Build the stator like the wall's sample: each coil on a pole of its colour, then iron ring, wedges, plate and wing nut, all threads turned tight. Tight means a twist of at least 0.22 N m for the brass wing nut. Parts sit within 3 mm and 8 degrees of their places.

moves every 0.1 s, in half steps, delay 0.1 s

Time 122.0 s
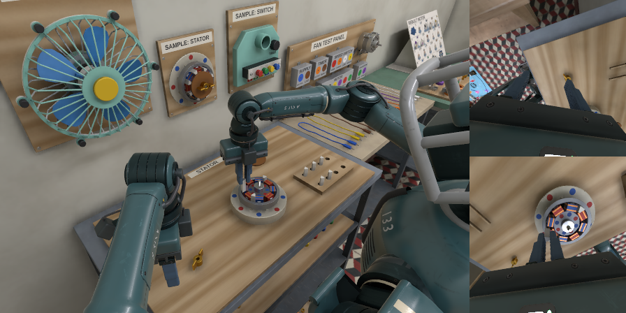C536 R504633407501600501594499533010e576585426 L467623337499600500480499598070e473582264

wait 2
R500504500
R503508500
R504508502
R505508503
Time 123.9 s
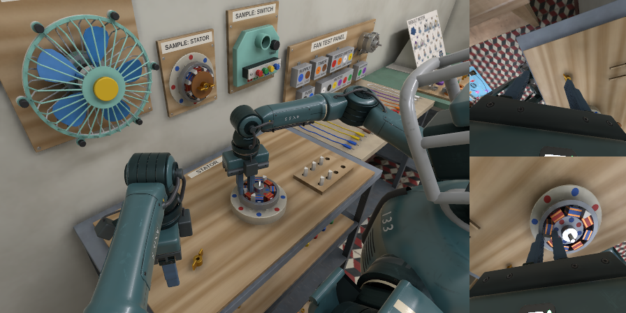C536 R506642408501600501594499533023e577589429 L467623337499600500480499598070e473582264

hold
hold
R500488500
R501476502
R509462505500498500500
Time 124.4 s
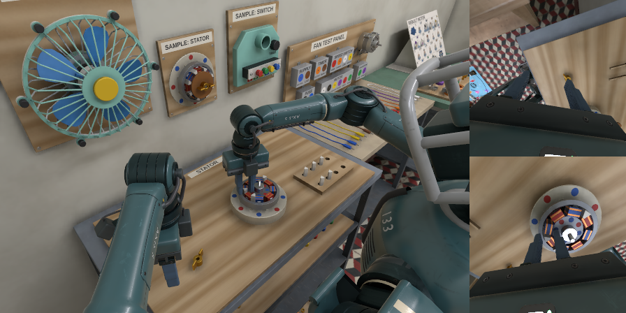C536 R506640408501600501594499533023e577588428 L467623338499600500480499598070e473582264

R521454514500494500500
R543464527500490500500
R564482541500486500500
R581492553500480500500e579494547
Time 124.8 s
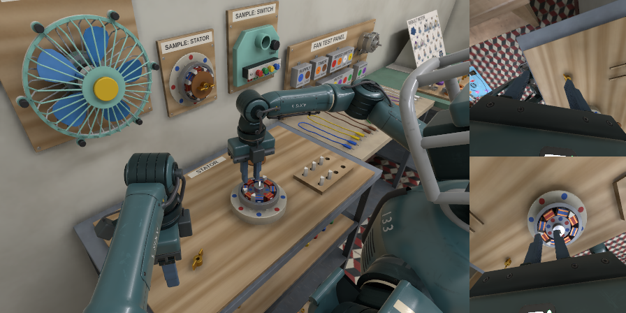C536 R513632412501600501592499538023e586585434 L467623337499600500480499598070e473582264

R592496559499478498500e592498547
R596498561499478498500
R598500560500478500500
R595504560502478499500
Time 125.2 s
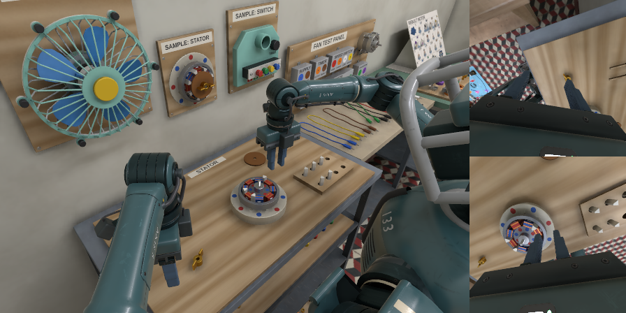C536 R533632425501600500585499553023e608586443 L467623337499600500480499598070e473582264

R589512556500480497500
R572532545499484498500
R553550534499488498500
R533560522502492499500e538524505
